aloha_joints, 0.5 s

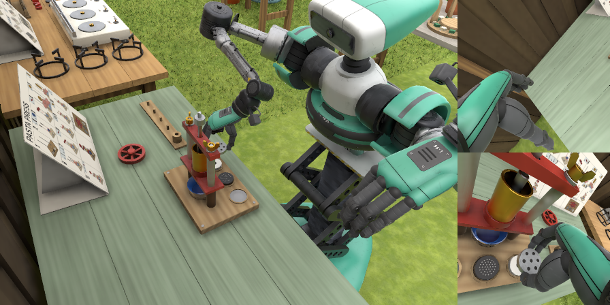R joints 127 49 -111 141 64 -97 120, 420 -149 879, 3 -2 -100, 86 -51 4, 43, tips 15 16 125, 24 73 125, 6 74 125, -10 43 56, -22 41 51. L joints 104 66 -29 90 86 -114 4, 459 398 1185, 0 0 -100, -95 30 0, 96, tips 15 12 123, 21 -106 124, 4 -106 125, -13 -107 122, -28 -104 102. Torso joints 158. Base. Camera 836 561 1592, -40 -63 -67, -86 51 3
[1.816, 1.157, -0.506, 1.577, 1.506, -1.997, 0.067, 1.00, 0.015, 0.012, 0.123, 0.021, -0.106, 0.124, 0.004, -0.106, 0.125, -0.013, -0.107, 0.122, -0.028, -0.104, 0.102, 2.219, 0.859, -1.930, 2.459, 1.115, -1.690, 2.100, 0.45, 0.015, 0.016, 0.125, 0.024, 0.073, 0.125, 0.006, 0.074, 0.125, -0.010, 0.043, 0.056, -0.022, 0.041, 0.051, 0.158, 0.000, 0.000, 0.000]

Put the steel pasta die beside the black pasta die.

[1.817, 1.155, -0.506, 1.576, 1.505, -1.997, 0.067, 1.00, 0.015, 0.012, 0.123, 0.021, -0.106, 0.124, 0.004, -0.106, 0.125, -0.013, -0.107, 0.122, -0.028, -0.104, 0.102, 2.075, 0.387, -1.888, 2.213, 1.152, -1.726, 2.348, 0.29, 0.016, 0.032, 0.122, 0.023, 0.066, 0.124, 0.006, 0.066, 0.123, -0.010, 0.043, 0.056, -0.021, 0.041, 0.051, 0.158, 0.000, 0.000, 0.000]
